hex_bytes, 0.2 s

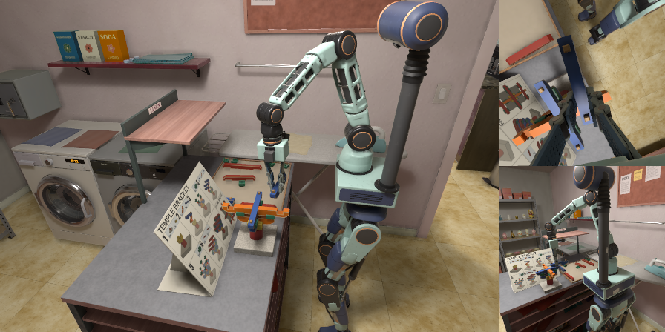R 80 607 898, 9 100 -1, 92 -8 -38, 19. Base. Camera 844, -2 50 87, 100 3 0

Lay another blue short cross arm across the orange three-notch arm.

6399518C67F181169EECB800800800
